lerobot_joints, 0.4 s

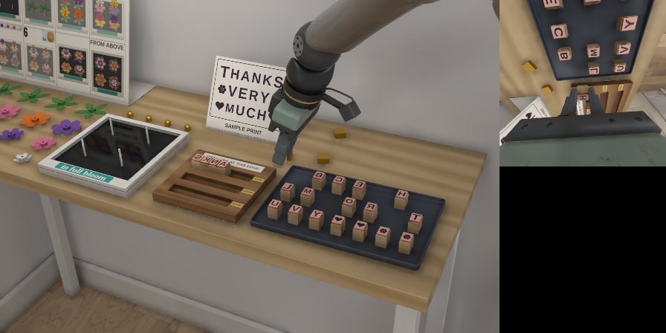R joints 8 39 -16 93 27 37 -40, 630 -186 78, 28 0 -96, -1 100 0, 21. Torso joints 471. Base. Camera 204 720 705, 40 -74 -55, -89 -45 -4
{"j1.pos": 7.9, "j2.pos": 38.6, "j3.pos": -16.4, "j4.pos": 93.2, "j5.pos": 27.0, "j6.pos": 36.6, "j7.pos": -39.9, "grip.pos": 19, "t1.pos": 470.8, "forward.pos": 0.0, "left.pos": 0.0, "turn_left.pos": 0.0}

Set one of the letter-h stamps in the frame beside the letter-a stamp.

{"j1.pos": 5.9, "j2.pos": 49.2, "j3.pos": -17.1, "j4.pos": 75.3, "j5.pos": 25.9, "j6.pos": 43.0, "j7.pos": -32.3, "grip.pos": 0, "t1.pos": 470.8, "forward.pos": 0.0, "left.pos": 0.1, "turn_left.pos": 0.0}
